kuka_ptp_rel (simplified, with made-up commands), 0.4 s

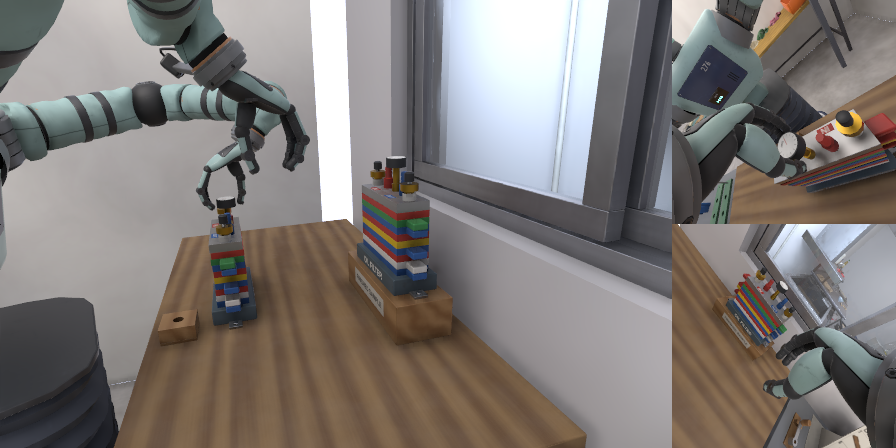R joints 125 82 -86 134 114 -98 117, 428 -181 1112, 1 0 -100, 99 -12 1, 33, tips 13 16 105, 20 62 105, 6 62 106. L joints 103 43 -81 82 -96 133 13, 441 97 1010, 0 0 -100, 100 -2 0, 45, tips 12 -11 105, 20 -68 105, 6 -68 105. Torso joints 216. Base. Camera 222 -668 1180, 50 82 -28, 85 -53 -5

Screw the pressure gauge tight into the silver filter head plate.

R: PTP_REL {A1 0.05, A2 0.07, A3 0.03, A4 0.02, A5 0.07, A6 -0.02, A7 -0.03}
R: GRIP(32.6)
L: PTP_REL {A1 -17.88, A2 9.26, A3 22.78, A4 12.84, A5 5.04, A6 -26.13, A7 60.89}
L: GRIP(45.0)
